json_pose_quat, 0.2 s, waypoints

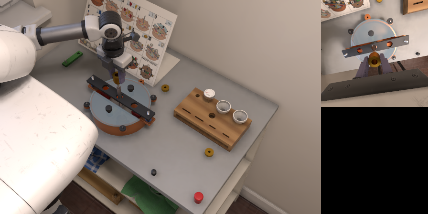R 600 115 1019, 0 0 -100, -1 -100 0, 31. Base. Camera 10 -496 1949, 49 36 -80, 59 -80 1
{"arm": {"position": [0.600, 0.115, 1.019], "rotation": [0.001, 1.000, -0.006, 0.001], "gripper": 0.031}, "base": [0.000, 0.000, 0.000]}

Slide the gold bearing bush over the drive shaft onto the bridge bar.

{"arm": {"position": [0.600, 0.116, 1.015], "rotation": [-0.002, 1.000, -0.006, 0.000], "gripper": 0.000}}
